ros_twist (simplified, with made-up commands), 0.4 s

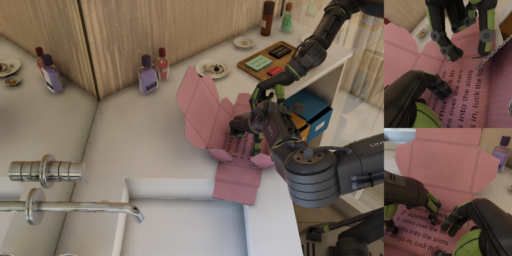R 406 -120 913, 4 56 -83, 100 -7 1, 30, tips 16 24 125, 24 69 125, 6 69 125, -10 40 66, -21 39 60. L 450 -35 866, 1 -1 -100, -58 82 -1, 71, tips 14 -2 124, 23 -88 125, 6 -87 124, -10 -40 65, -21 -39 58. Base. Camera 456 831 1715, 13 -72 -68, -98 -18 0

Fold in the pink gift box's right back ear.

right_twist: {linear: {x: 0.069, y: -0.117, z: 0.072}, angular: {x: 0.00, y: 0.00, z: 0.00}}
right_gripper: {position: 0.033}
right_thumb: {thumb_x: -0.004, thumb_y: -0.004, thumb_z: 0.000}
right_index: {index_x: 0.000, index_y: 0.005, index_z: 0.000}
right_middle: {middle_x: -0.002, middle_y: 0.005, middle_z: 0.000}
right_ring: {ring_x: 0.000, ring_y: 0.000, ring_z: 0.000}
right_little: {little_x: 0.000, little_y: 0.000, little_z: 0.000}
left_twist: {linear: {x: 0.000, y: 0.000, z: 0.000}, angular: {x: 0.00, y: 0.00, z: 0.00}}
left_gripper: {position: 0.068}
left_thumb: {thumb_x: 0.000, thumb_y: 0.000, thumb_z: 0.000}
left_index: {index_x: 0.000, index_y: 0.000, index_z: 0.000}
left_middle: {middle_x: 0.000, middle_y: 0.000, middle_z: 0.000}
left_ring: {ring_x: 0.000, ring_y: 0.000, ring_z: 0.000}
left_little: {little_x: 0.000, little_y: 0.000, little_z: 0.000}
cmd_vel: {linear: {x: 0.000, y: 0.000}, angular: {z: 0.000}}
